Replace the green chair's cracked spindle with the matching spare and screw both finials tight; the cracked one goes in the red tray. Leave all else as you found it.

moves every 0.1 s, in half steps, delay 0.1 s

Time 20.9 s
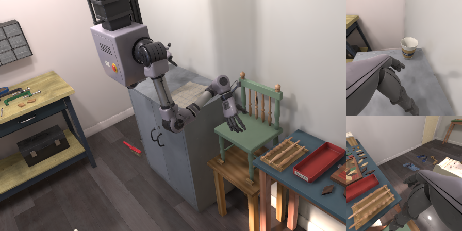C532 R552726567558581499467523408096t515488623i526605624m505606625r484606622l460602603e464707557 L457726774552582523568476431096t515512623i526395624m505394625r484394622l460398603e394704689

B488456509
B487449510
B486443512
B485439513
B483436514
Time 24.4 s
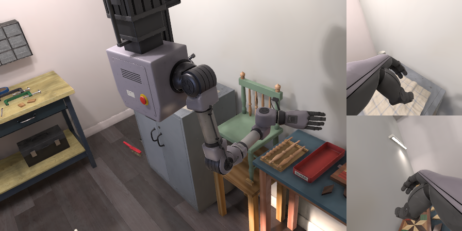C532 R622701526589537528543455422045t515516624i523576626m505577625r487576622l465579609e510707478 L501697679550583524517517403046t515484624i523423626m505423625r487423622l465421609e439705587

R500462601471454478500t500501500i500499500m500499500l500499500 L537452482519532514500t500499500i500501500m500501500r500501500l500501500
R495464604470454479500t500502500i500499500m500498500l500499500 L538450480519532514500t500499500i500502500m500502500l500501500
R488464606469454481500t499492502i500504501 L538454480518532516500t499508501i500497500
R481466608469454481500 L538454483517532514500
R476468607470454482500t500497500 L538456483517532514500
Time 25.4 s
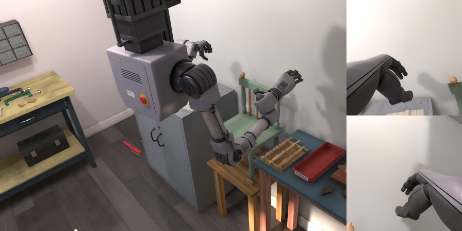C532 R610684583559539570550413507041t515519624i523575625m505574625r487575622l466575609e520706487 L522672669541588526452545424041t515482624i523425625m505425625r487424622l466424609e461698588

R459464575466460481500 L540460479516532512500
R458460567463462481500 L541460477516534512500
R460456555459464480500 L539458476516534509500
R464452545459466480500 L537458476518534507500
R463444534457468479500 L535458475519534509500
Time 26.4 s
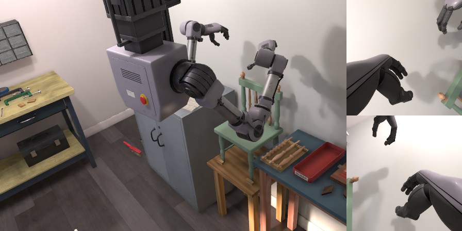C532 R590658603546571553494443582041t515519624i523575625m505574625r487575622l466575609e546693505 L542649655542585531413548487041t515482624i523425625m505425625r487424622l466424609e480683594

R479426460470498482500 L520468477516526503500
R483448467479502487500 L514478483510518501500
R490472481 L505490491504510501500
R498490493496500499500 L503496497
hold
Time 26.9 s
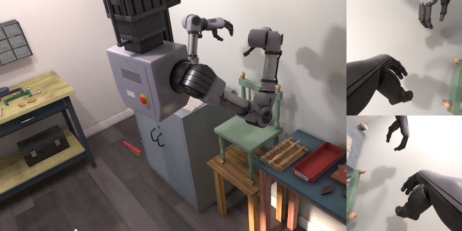C532 R586643594555574539488461591041t515519624i523575625m505574625r487575622l466575609e557683512 L546643651546583532411546508041t515482624i523425625m505425625r487424622l466424609e484677596

hold
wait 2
R499502502 L500502500
R500510500e500510500 L500510500e501510498
R500520500e501520498 L500520500e501522498
R500530500e502532501 L500532500e501532498
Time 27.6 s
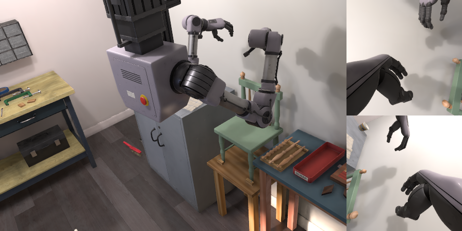C532 R586645594555574538487462592041t515519624i523575625m505574625r487575622l466575609e557683513 L546645651546583532411546508041t515482624i523425625m505425625r487424622l466424609e484678597

R500538500e500538500 L500538500e501538498
R500548500e497546495 L500548500e498546496
R500550500e495546493 L500550500e497546495
R500544500e497544497 L500544500e498542496
R500540500e500540500 L500540500e500540500
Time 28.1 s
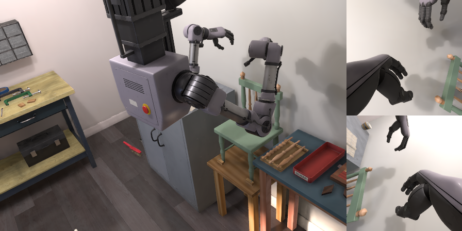C532 R586657594555574538487462592041t515519624i523575625m505574625r487575622l466575609e556694512 L546657651546583532411546507041t515482624i523425625m505425625r487424622l466424609e483689596

R500540500e500540500 L500540500e500540500
R500538500e502538501 L499538502e500538500
R500540500e500540500 L500540500e500540500
R500536500e502538501 L500536500e503538500
R500538500e500540500 L500538500e501540498
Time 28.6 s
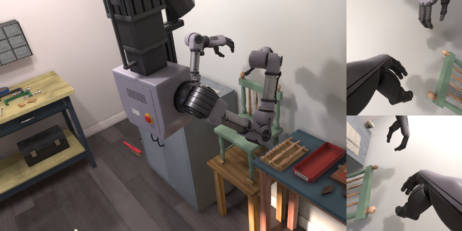C532 R586668594555574538487462592041t515519624i523575625m505574625r487575622l466575609e556705512 L546668651546583532411546508041t515482624i523425625m505425625r487424622l466424609e483700596

R500538500e500540500 L500538500e501540498
R500540500e500540500 L500540500e501540498
R500542500e500542500 L500542500e501542498
R500542500e500542500 L500540500e500542500
R500540500e500540500 L500540500e500540500
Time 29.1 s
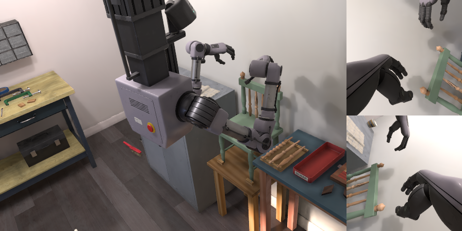C532 R586679594555574538487462592041t515519624i523575625m505574625r487575622l466575609e556716512 L546679651546583532411546507041t515482624i523425625m505425625r487424622l466424609e483711596

R500536500e502538501 L500538500e500538500
R500538500e502540501 L500540500e500540500
R500540500e500540500 L500540500e500540500
R500538500e500540500 L500538500e500538500
R500536500e502538501 L500536500e502538501
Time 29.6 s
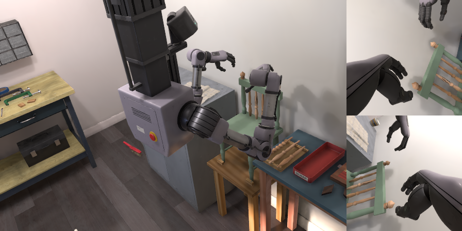C532 R586690594555574538487462592041t515519624i523575625m505574625r487575622l466575609e556728512 L546690651546583532411546507041t515482624i523425625m505425625r487424622l466424609e483722596

R500534500e505536504 L500532500e503536503
R500524500e506528505 L500522500e505528504
R500512500e503516503 L500512500e503516503
hold
hold
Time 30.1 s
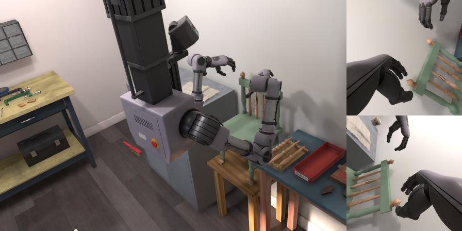C532 R586696594555574539487462592041t515519624i523575625m505574625r487575622l466575609e557735513 L546696651546583532412546508041t515482624i523425625m505425625r487424622l466424609e484730597

R508502507498504509500 L508502507498504506500
R517502514494510516500 L518502510497512513500
R524498524492514522500 L528500516494518519500
R529500525489516528500 L534502519492520522500
R530500526488516529500 L535502520490522523500
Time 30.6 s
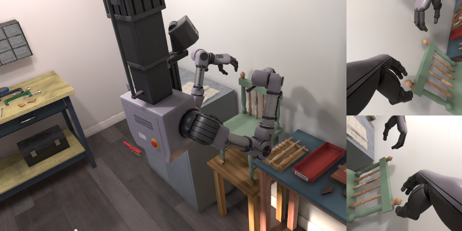C532 R590696598547583531500466594041t515519624i523575625m505574625r487575622l466575609e558732519 L551696653539589525408536515041t515482624i523425625m505425625r487424622l466424609e485725603

R532500525488518529500 L535502520492522525500
R530500526488518529500 L534500519492522525500
R530502523488518529500 L535500517492522525500
R532500525488516529500 L535502520492522525500
R532502525488516526500 L535504520490522523500
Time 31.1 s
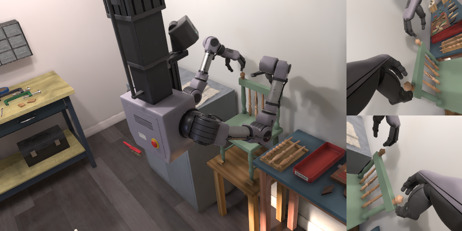C532 R598697604524596513523481595041t515519624i523575625m505574625r487575622l466575609e561720530 L560697658520598510407515533041t515482624i523425625m505425625r487424622l466424609e489707616

R527504524489516525500 L532506518492520522500
R524508521490514523500 L529510515494518519500
R521516516491512519500i500499500r500498500l500498500 L525518511495514515500t500498500i500502500m500502500r500502500l500502500
R516530512495510515500t500505500i500497500m500499500 L519532509496510510500t500495500m500501500
R512540508496508510500t500502500i500498500 L512542505499506507500t500498500i500501500m500501500r500502500
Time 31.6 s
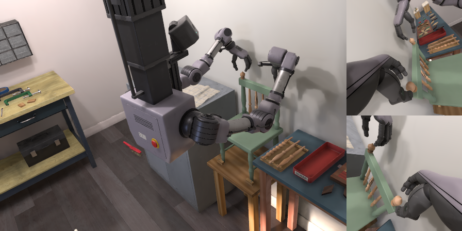C532 R604700609503600501538498592041t515519624i523575625m505574625r487574622l466575609e564708536 L567700662502600501412502548039t515481624i523426625m505426625r487425622l466425609e492679621

R506542502t500506499i500497499m500498499 L503544503499502504500t500495500i500502500m500502500
R500534500t500499500i500499500m500499500 L502536501t500501500i500501500m500501500
R500520500i500501500
Lm500499500
Ri500501500
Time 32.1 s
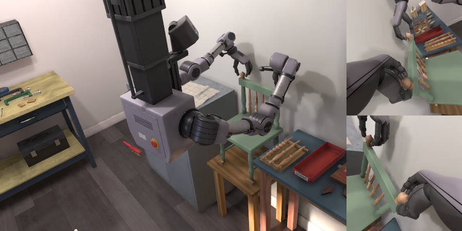C532 R605709610500600500541500591036t515521624i523573625m505573625r487573622l466574609e563711536 L568708662500600500413500549036t515479624i523428625m505428625r487427622l466426609e492672621

Rt500502500i500497500m500497500r500497500l501497500 L500502500t500498500i500502500m500503500r500503500l501503500
Rt500504500i500495500m500495500r500495500l501495500 Lt500496500i500504500m500505500r500505500l501505500
Rm500495500r500495500l501495500 Lm500505500r500505500l501505500
Rt500504500i500495500m500495500r500495500l501495500 Lt500496500i500504500m500505500r500505500l501505500
Rt500503500i500495500m500495500r500495500l501495500 Lt500497500i500504500m500505500r500505500l501505500
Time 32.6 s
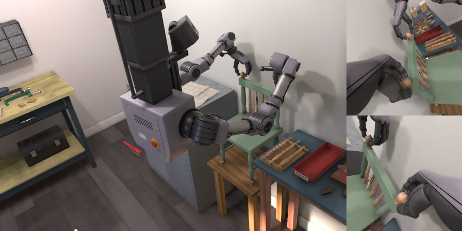C532 R605708610500600500541500591029t515524624i522569625m505568625r487568622l467569609e563711535 L568708662500600500413500549029t515475624i522431625m505432625r487432622l467431609e492672621

Rt500503500i500501500m500498500r500495500l501495500 Lt500497500i500504500m500505500r500505500l501505500
Rt500503501i500501500m500501500r500495500l501495500 Lt500497500i500499500m500500499r500505500l501505500
R498500499t500504500r500495500l501495500 Lt500496499i500502499m500502499
Rt500502499i500497499m500498499r500498500l500499500 Lt502480494i499510497m500506497
Rt501513496i499491498m500493498 Lt504466486i498519494m500512496
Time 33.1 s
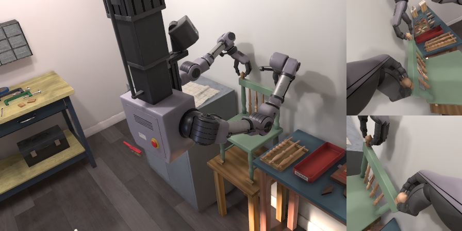C532 R605708610500600500541500591025t515528625i522569626m505568626r488561622l469561609e563711536 L568708662500600500413500549024t515473624i522433625m505434625r488439622l469438609e493672621

Rt502524491i499485496m500490497 Lt505461482i498521492m500513495
Rt503530488i499483495m500489496 Lt504467486i498519494r500501500
R500500500500496500500i499483495 L503500500500496500500t504470488i499518495m500512496l500501500
R500500500500484500500t504530487i499482494m500488495r500499500l500499500 L503500500500486500500t505466485i498520493m500514495
R500500500500474500500t505531487i498481494 L501500498500476500500t506462482i498522492m500514495
R500500500500470500500 L501500498500470500500
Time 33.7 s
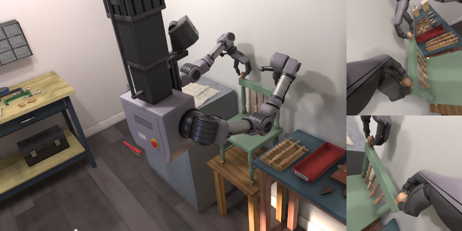C532 R604708610500600500536500593021t514531623i522567625m505566625r488561622l469562609e564710535 L568708662500600500411500545021t514470624i522435625m505434625r488440622l469439609e493677621

R500500500499468502500t505532486i498480493m500487495 L501500498500468500500
R500500500499466502500t505533485 L501500498500464500500
R501500498500462500500t506534485 L501500498500460500500
R501500498500454500500t506534484i498479493 L501500498500454500500
R500500500500448500500t507538481i498477491m500485494 L503502500502446501500
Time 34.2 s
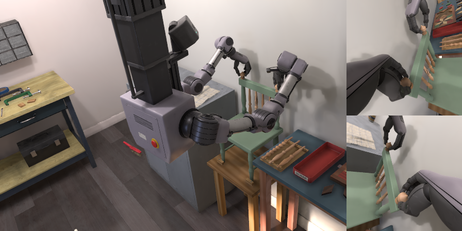C532 R605708610500600500504500600021t514531623i522567625m505566625r488560622l469561609e567705534 L568708662500600500401500515021t514470624i522435625m505434626r488440622l469439609e493693617

R500500500500444500500 L503502500502442501500
R500500500500452500500 L501500498500450500500
R500500500500474500500 L501500498500474500500
R500500500500492500500
hold
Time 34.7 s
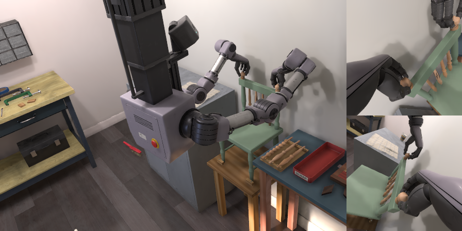C532 R605708610500600500463499593020t514531623i522567625m505566625r488560622l469561609e570694536 L568708662500600500404500472021t514470624i522435625m505434626r488440622l469439609e496701609

Lt506466485i498519493
Rt504524491i499486496m500491497 Lt504478492i499512496m500508497
R499500502t501504499i500497500m500498500 L500500500t501496499i500502499m500502499
R496500507t500499500i500501500m500501500r500501500 L496500499500498500500t500501500i500499500m500499500r500499500
R490500518l500501500 L487500497l500499500
R493500523i500502500m500502500r500502500l500502500 L480502499t500501500m500500499r500498500l500498500
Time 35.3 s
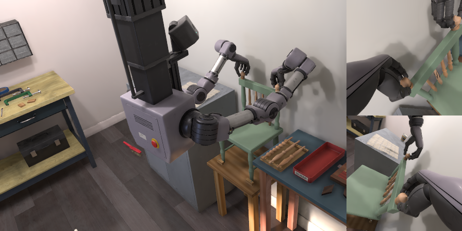C532 R605708611500600500462500593025t514527624i522567625m505567626r488560622l469561609e569694536 L568708662500600500404500471025t514472624i522432625m505432626r488439622l469439609e496702609

R507502522t500504499m500502500r500502500 L478502513i500501500m500502499r500498500
R519502509t501506498i500504500m500504500r500504500l499505500 L489502525t500504500i500500499m500501499r500496500l499495500
R523502480t501504499r499507500l498507500 L516504527t500506500i500502498m500501498r499492500l498492500
R511502459t502502499i500502500m500501500r499508500l498507500 L535502512t501504500m500499499r499492500l498492500
R486500461t501499500i500499500 L537500479i500501500m500501500
